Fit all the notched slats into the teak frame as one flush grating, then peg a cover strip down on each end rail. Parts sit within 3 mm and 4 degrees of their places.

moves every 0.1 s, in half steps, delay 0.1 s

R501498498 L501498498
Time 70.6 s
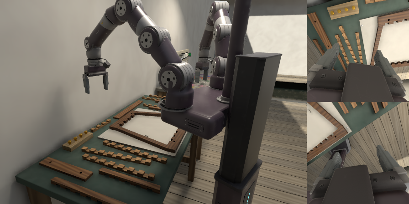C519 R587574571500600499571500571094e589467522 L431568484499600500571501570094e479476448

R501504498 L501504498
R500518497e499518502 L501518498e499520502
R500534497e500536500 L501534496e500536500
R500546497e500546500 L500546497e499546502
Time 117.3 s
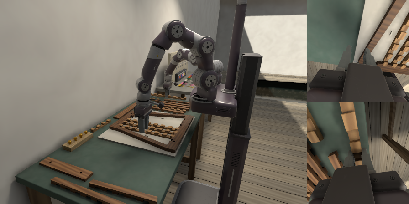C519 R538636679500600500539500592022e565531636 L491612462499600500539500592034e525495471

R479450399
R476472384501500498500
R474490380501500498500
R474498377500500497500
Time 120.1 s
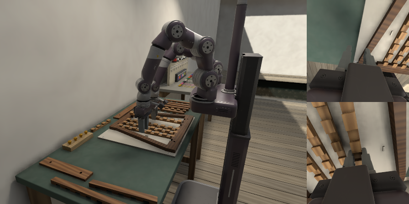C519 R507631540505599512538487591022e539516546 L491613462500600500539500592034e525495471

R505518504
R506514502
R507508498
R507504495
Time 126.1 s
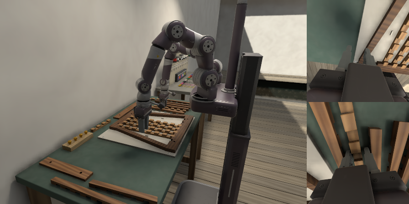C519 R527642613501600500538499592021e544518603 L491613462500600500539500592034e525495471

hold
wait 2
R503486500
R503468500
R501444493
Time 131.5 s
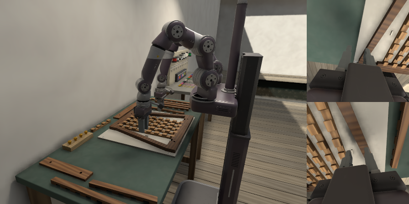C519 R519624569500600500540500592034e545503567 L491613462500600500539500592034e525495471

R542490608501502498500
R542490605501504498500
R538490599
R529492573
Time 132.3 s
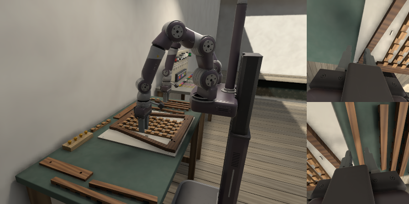C519 R530621599501600499542500591034e553499590 L491613462500600500539500592034e525495471

hold
R503526503
R502554501
R500568503
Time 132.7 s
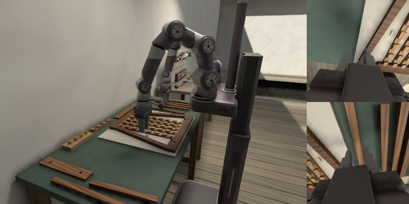C519 R530625599501600500542500591034e551501591 L491613462499600500539500592034e525495471

R502568501
R503550500
R503528500
R503510500
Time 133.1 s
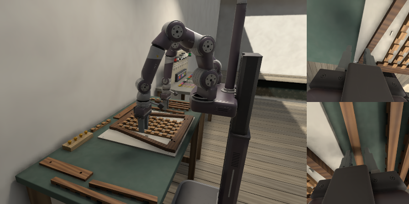C519 R529638599501600500542500591034e545512593 L491613462500600500539500592034e525495471

hold
hold
R502500501500500500466
hold
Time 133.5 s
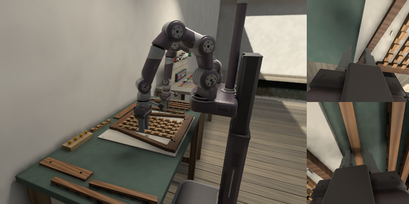C519 R530639599501600500542500591021e544514594 L491613462500600500539500592034e525495471

hold
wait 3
R501486498
R501470498502502501500
R497448492500506500500
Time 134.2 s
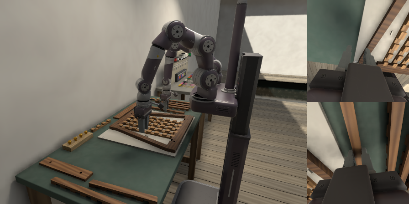C519 R530638599501600500542500591021e544513593 L491613462500600500539500592034e525495471

R490430478498514499500
R475434452500530497500
R461450429500546497500
R451472416498556496500
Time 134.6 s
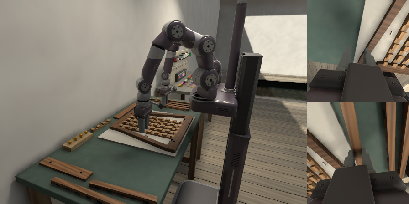C519 R527625594501600500553499585021e549502587 L491612462499600500539500592034e525495471

R448490410497558497500
R448498407497560497500
R448500407498560496500
R449500409498560496500
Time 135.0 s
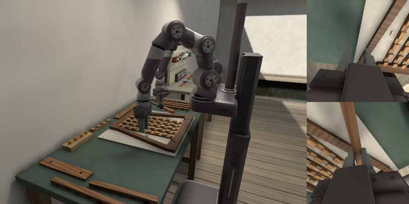C519 R515622575504600499584497555021e545503574 L491613462500600500539500592034e525495471

R449500409500560497500
R449500409500560497500
R449500409501560496500
R449500409501560496500
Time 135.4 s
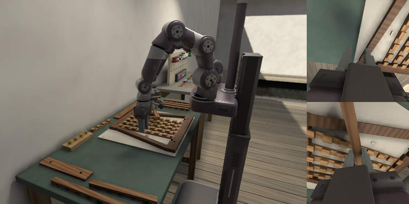C519 R504622556507600498599493513021e540508562 L491613462499600500539500592034e525495471

R451502410501558496500
R458514424501550498500
R467526440501538498500
R482528466500522500500
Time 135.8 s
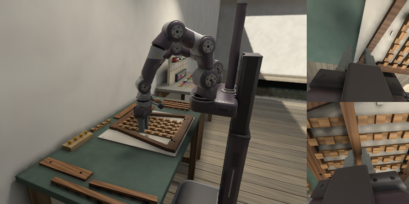C519 R494624538510599497595490471021e536518552 L491613462499600500539500592034e525495471

R495522488499510502500
R501510498
hold
hold
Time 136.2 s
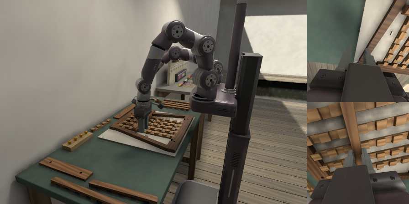C519 R491628533510599496592489462021e534524549 L491613462500600500539500592034e525495471

hold
R503510500
R503520500
R503516503
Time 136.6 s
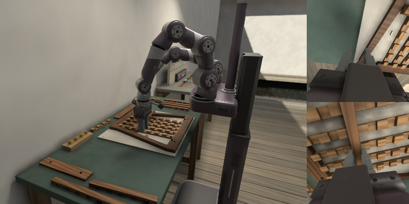C519 R491630533510599496592489462021e534525549 L491613462500600500539500592034e525495471

R505504507
R505502507
R505502504
R503506500
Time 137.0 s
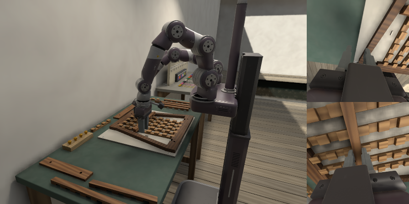C519 R491631533510599496592489462021e533526550 L491613462499600500539500592034e525495471

R501510498
R501512498
R500508500
R496504505
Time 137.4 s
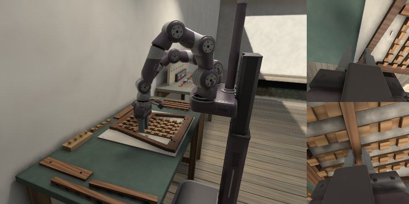C519 R491634533510599496592489462021e533528549 L491613462500600500539500592034e525495471

R493502505
R497504503505500510500
R502504501509500521500
R502504501507500517500
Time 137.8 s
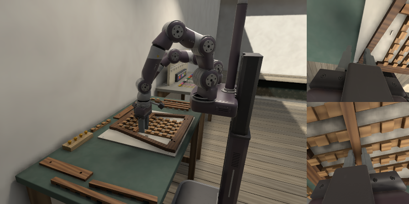C519 R490635533505600498592495462021e533528549 L491612462499600500539500592034e525495471

hold
hold
hold
R502500501500500500510
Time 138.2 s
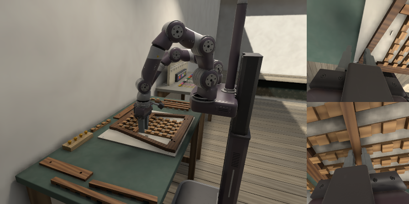C519 R490635533501600500592500462021e535526547 L491613462500600500539500592034e525495471

R502500501500500500507
hold
hold
hold
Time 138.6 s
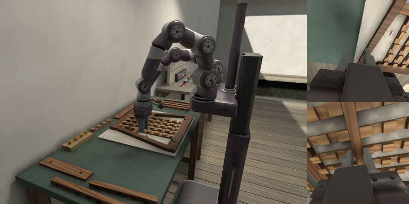C519 R490635533501600500592500462028e535526548 L491613462500600500539500592034e525495471

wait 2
R502490501
R505476504
R515452516499498502500
R527434534500494500506 L503498503
R542428558500488500500 L505498515
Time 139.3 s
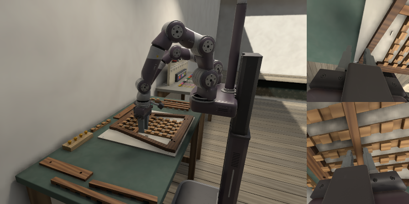C519 R491630535500600500593500462028e536521549 L491613462500600500539500592034e525495471

R556430575500484500500 L505498534
R564442588501484498500 L506500566
R566456589501484498500 L508504597
R564476588501484498500 L512506614
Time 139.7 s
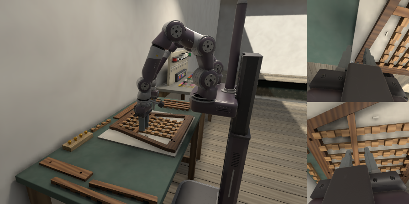C519 R502616549499600500596501472034e544504558 L492613469500600500539500592034e525495475

R564492588501482498500 L520506618
R564498588501482498500 L523504617502502501500
R566498589501484498500 L527504619
R567498587501484498500 L531504617
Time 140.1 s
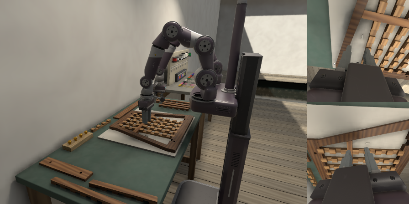C519 R516613570499600499599501485034e553495572 L495615497499600499540501592034e526495493

R566500589501482498500e518482555 L534506617e508504536
R564500588501482498500e508490531 L537506616e517510565
R563500586501484498500e528490556 L540506616501502498500
R564500588501484498500e532494557 L545506613
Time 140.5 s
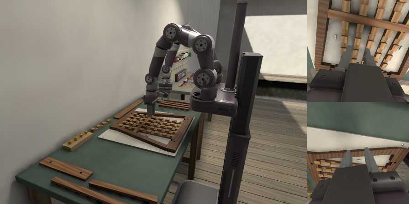C519 R528613586500600499600500497034e556492581 L502616519499600499540501592034e529496505

R567498587501484498500e535494557 L549504611
R567496587503482500500e535496557 L550504610
R566498586503482500500e535500557 L553506607
R564500588501484498500e537502558 L557506608
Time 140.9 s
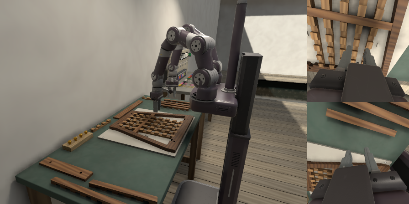C519 R542613605500600499600501509034e564490593 L511617543499600499541501591034e535499519

R564500588503484497500e538502557 L559506606503502500500
R566498586503482497500 L561506603
R564498585501482498500 L563506602
R566498586501484498500 L567506600
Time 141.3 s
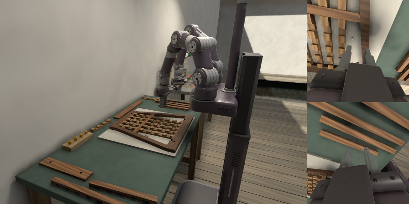C519 R555613623500600499598500521034e572490606 L524619566499600499542501591034e543504532

R564498585503484500500 L569506597
R564498582501484498500 L571506593
R560498578503484497500 L564504585
R544498556503488497500 L547502562503502500500
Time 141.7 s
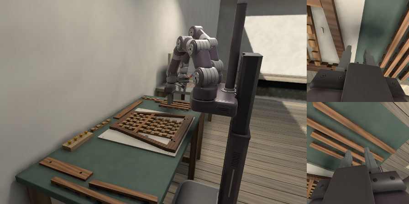C519 R568613642499600498594501533034e582492616 L538620587499600499541501591034e551511543

R525498532 L530502536
R512496513503498500500 L512500513
hold
L501498498501500498500
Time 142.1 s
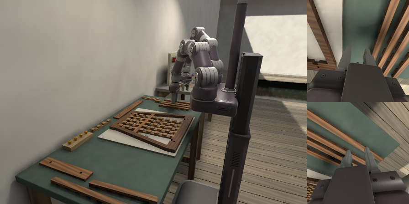C519 R575613651500600499592500538034e586494620 L546621597499600500542501591034e556515548

hold
hold
hold
hold
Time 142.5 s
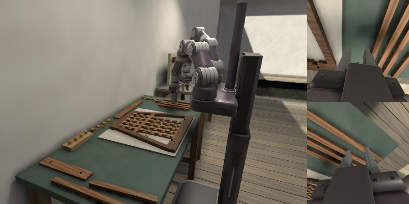C519 R575613651500600500592500538034e587494620 L546621597499600500542500591034e555515548

R500498494
R498498493
hold
hold
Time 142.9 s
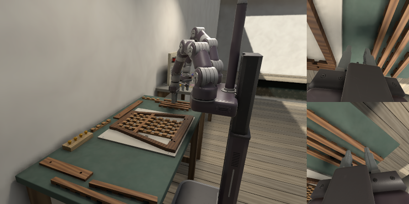C519 R575613650500600500592500538034e586494620 L546621597499600500542500591034e555515548

hold
B500497500
B500487500
B500473501
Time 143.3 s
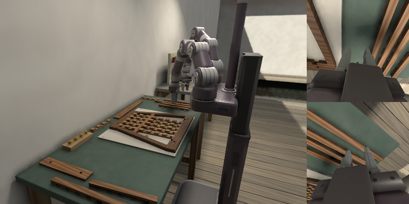C519 R575612651500600500592500538034e587494622 L546621598500600501542499591034e556515550

B501461501
B501453501
B501452501
B501457502
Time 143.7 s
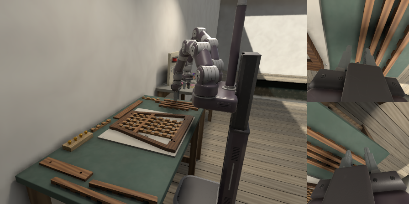C519 R581613667500600500592500538034e592494634 L552621614499600500542500591034e561515562

B501467501
B500481501
hold
hold
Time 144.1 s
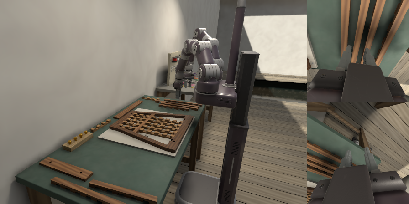C519 R585613679500600499592500539034e597493647 L557621625499600500542500591034e566515575

hold
hold
hold
hold
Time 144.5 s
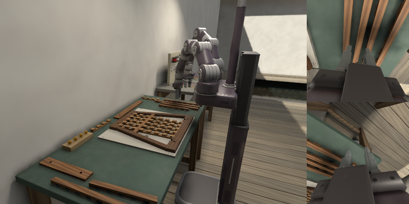C519 R585613678500600500592500539034e597494647 L556621624500600500542500591034e566515575

hold
hold
hold
hold
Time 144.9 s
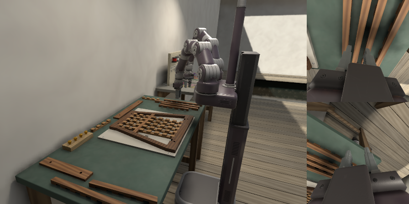C519 R585613678500600500592500539034e597494648 L556621624499600500542500591034e566515575

L511526496
L518554494
L515568492
L508568494
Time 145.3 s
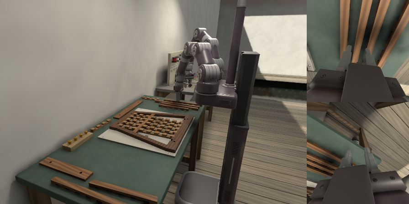C519 R585613678500600500592500539034e597494648 L559629624499600500542500591034e567519577

L501550496
L500528497
L500510497
L503502497
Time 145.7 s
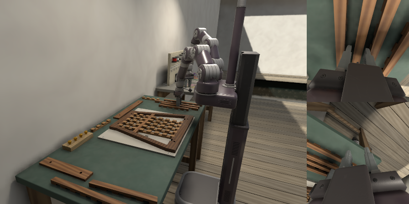C519 R585613678500600500592500539034e597494648 L559638624500600500542500591034e567527580

hold
L500498497500500500466
L500498497
hold
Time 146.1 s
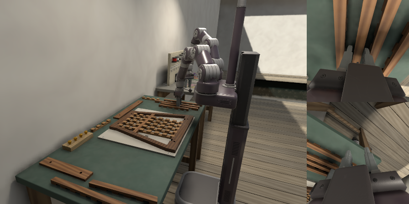C519 R585613678500600500592500539034e597494648 L559638624500600500542500591021e567527580

hold
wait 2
R503498500 L501484498
R503498503 L498466496
L492442485500494500500
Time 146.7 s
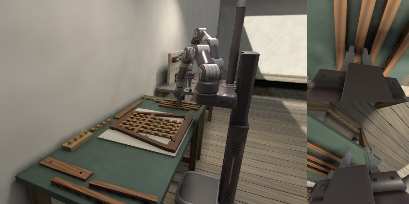C519 R585613678500600500592500539034e597494648 L559637623500600500542500591021e567527580

R502498501 L482426466500484500500
L464432435498470499500
L448454405497456497500
L437476390497448497500
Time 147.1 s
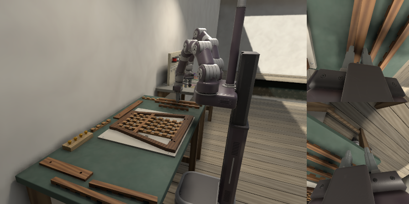C519 R585613679500600500592500539034e597494648 L555624616500600501530499595021e565514573

L435492386495446496500
L435498386494446498500
L435498386496446499500
L436498384496446499500
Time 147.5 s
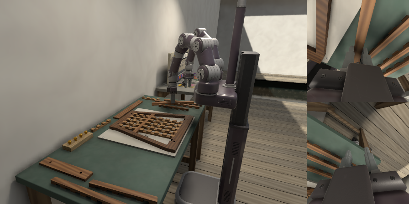C519 R585613679500600500592500539034e597494648 L540622593503600499492501600021e555505560

L435498386493448499500
L434498384493446499500
L435498386493446499500
L436500384493446499500
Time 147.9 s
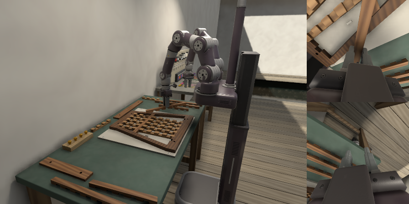C519 R585613679500600500592500539034e597494648 L526621569506600498454504589021e544502547

L436500384493448499500
L434500384493448499500
L437502387492448501500
L445514399492454501500
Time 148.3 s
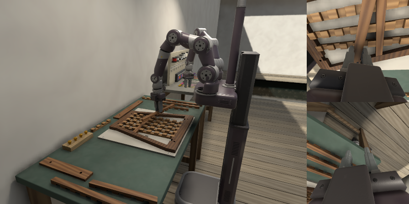C519 R585613679500600500592500539034e597494648 L512621545509600498423508564021e534502533

L454524418493462502500
L472526450496476502500
L490522478
R503498500 L500512494497498500500
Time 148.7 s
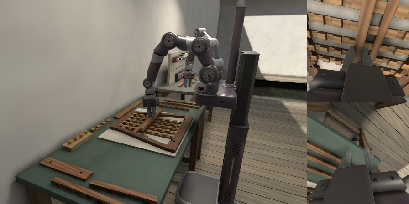C519 R585613679500600500592500539034e597494648 L502626528510599496409510540021e525507523

hold
hold
hold
L500512500
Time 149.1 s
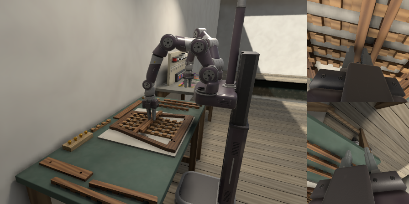C519 R585613679500600500592500539034e597494648 L502627528509599495409511539021e525508523

L502522501502500501500
L502518504
L503506505
hold
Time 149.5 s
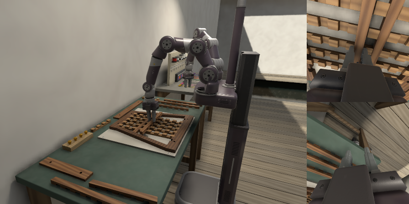C519 R585613679500600500592500539034e597494648 L502631528509599496409510539021e524510524

L503500503
L501504498
L501508496
L500512497
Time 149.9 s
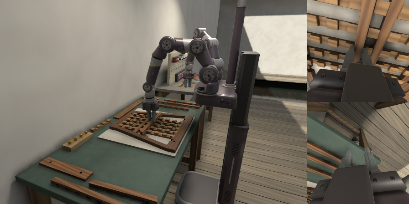C519 R585613679500600500592500539034e597494648 L502631528509600495409510539021e523511524

L498510499
L496506502
L493502502
L497502500504500511500
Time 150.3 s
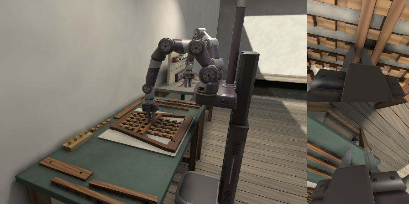C519 R585613679500600500592500539034e597494648 L501634529509599496409510539021e522513524

L500504500509500521500
L501504498507500517500
hold
hold
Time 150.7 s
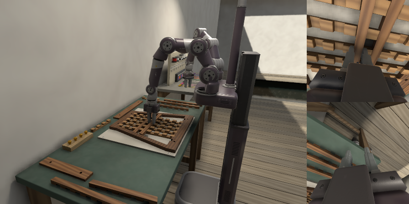C519 R585613679500600500592500539034e597494648 L501634529499600500408499539021e524512523

hold
L501500498500500500510
L501500498500500500507
hold
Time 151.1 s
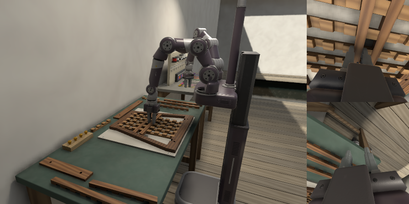C519 R585613679500600500592500539034e597494648 L501634529499600500408499539025e524512523

hold
hold
hold
R506498484 L500488500
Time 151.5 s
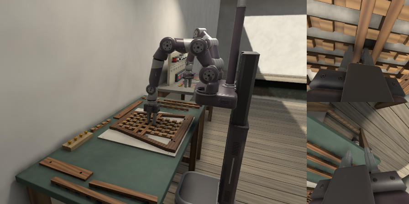C519 R585613679500600500592500539034e597494648 L501634529499600500408499539028e524512523

R511498469 L503474503500502500500
R513498464 L513460519500512500500
R513498466 L526454541501522498506
R509498481 L539466571501536498500
